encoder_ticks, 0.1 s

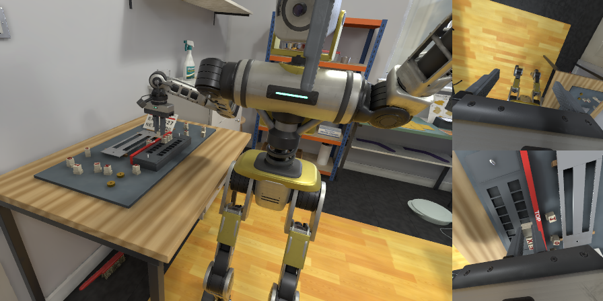R joints -60 1 95 120 -114 108 -63, -108 -504 108, 0 -1 -100, -4 -100 1, 17. L joints 141 11 -121 63 141 -101 42, 458 84 464, 0 0 -100, 0 -100 0, 110. Torso joints 406. Base. Camera 698 18 491, -87 -24 -43, -31 95 9
1360,2055,3124,3413,746,3275,1336,17,3657,2174,675,2763,3657,904,2530,110,406,0,0,2048

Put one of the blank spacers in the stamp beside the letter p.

1357,2041,3118,3418,747,3268,1310,13,3657,2175,675,2763,3657,904,2530,110,406,0,0,2048
